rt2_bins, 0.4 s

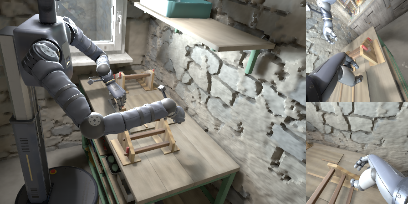R 631 -158 234, -18 52 -84, 94 34 0, 36, tips 15 21 124, 24 73 125, 7 72 125, -10 40 66, -21 39 60. L 370 12 170, 16 3 -99, -63 77 -8, 13, tips 15 -27 125, 15 -66 126, 7 -44 74, -10 -40 66, -22 -40 59. Base. Camera 368 -1132 907, 14 85 -51, 99 -10 12

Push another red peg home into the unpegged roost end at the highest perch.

0 128 128 128 128 128 128 157 128 128 128 128 128 128 128 128 128 128 128 128 128 128 128 131 181 117 109 146 163 221 128 128 128 128 128 128 128 128 128 128 128 128 128 128 128 128 128 128
